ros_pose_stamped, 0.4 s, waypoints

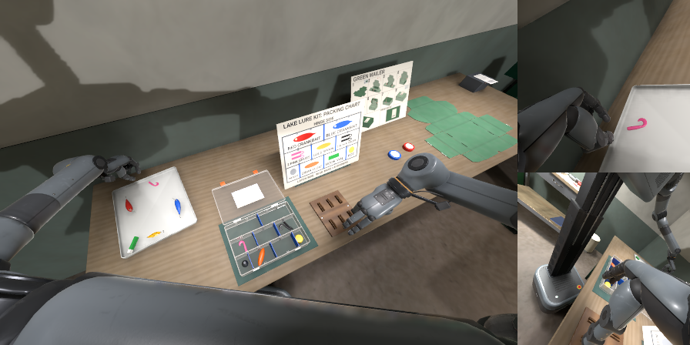R 376 -300 155, -6 5 -100, -50 86 7, 96, tips 17 -13 122, 29 105 124, 6 107 125, -13 40 66. L 522 582 81, 8 -3 -100, -100 5 -8, 7, tips 17 -30 124, 25 -63 125, 6 -44 75, -13 -40 67. Base. Head 6 54. Camera 122 8 728, 58 6 -81, 10 -99 0
right_pose: {position: {x: 0.3764, y: -0.2996, z: 0.1548}, orientation: {x: 0.260, y: -0.965, z: -0.030, w: 0.021}}
right_gripper: {position: 0.0960}
right_thumb: {thumb_x: 0.0170, thumb_y: -0.0131, thumb_z: 0.1217}
right_index: {index_x: 0.0289, index_y: 0.1046, index_z: 0.1240}
right_middle: {middle_x: 0.0056, middle_y: 0.1069, middle_z: 0.1248}
right_ring: {ring_x: -0.0131, ring_y: 0.0401, ring_z: 0.0664}
left_pose: {position: {x: 0.5216, y: 0.5823, z: 0.0811}, orientation: {x: -0.689, y: 0.724, z: -0.039, w: 0.017}}
left_gripper: {position: 0.0070}
left_thumb: {thumb_x: 0.0166, thumb_y: -0.0298, thumb_z: 0.1236}
left_index: {index_x: 0.0249, index_y: -0.0627, index_z: 0.1247}
left_middle: {middle_x: 0.0056, middle_y: -0.0439, middle_z: 0.0748}
left_ring: {ring_x: -0.0131, ring_y: -0.0402, ring_z: 0.0665}
base: {forward: 0.0000, left: 0.0000, turn_left: 0.000}
head: {pan: 0.105, tilt: 0.946}

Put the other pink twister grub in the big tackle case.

right_pose: {position: {x: 0.3764, y: -0.2998, z: 0.1547}, orientation: {x: 0.260, y: -0.965, z: -0.030, w: 0.021}}
right_thumb: {thumb_x: 0.0173, thumb_y: -0.0129, thumb_z: 0.1216}
right_index: {index_x: 0.0295, index_y: 0.1061, index_z: 0.1229}
right_middle: {middle_x: 0.0056, middle_y: 0.1071, middle_z: 0.1248}
right_ring: {ring_x: -0.0131, ring_y: 0.0402, ring_z: 0.0664}
left_pose: {position: {x: 0.5262, y: 0.5497, z: 0.0395}, orientation: {x: -0.673, y: 0.739, z: -0.040, w: 0.016}}
left_gripper: {position: 0.0016}
left_thumb: {thumb_x: 0.0171, thumb_y: -0.0340, thumb_z: 0.1231}
left_index: {index_x: 0.0248, index_y: -0.0606, index_z: 0.1242}
left_middle: {middle_x: 0.0056, middle_y: -0.0439, middle_z: 0.0724}
left_ring: {ring_x: -0.0132, ring_y: -0.0404, ring_z: 0.0635}
base: {forward: 0.0001, left: 0.0000, turn_left: 0.000}
